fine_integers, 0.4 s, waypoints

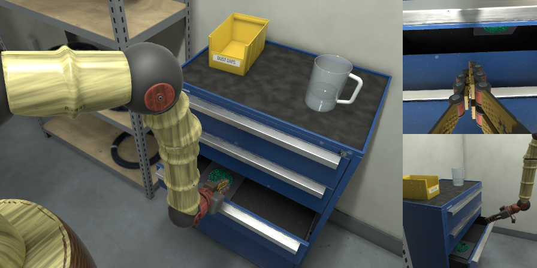R 619 -207 243, 82 1 -57, -1 100 0, 0. Camera 56 -466 1081, 61 38 -70, 54 -84 1
61857,-20653,24310,-107,21736,27,0

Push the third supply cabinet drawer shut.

54466,-20666,10886,-95,21739,11,0
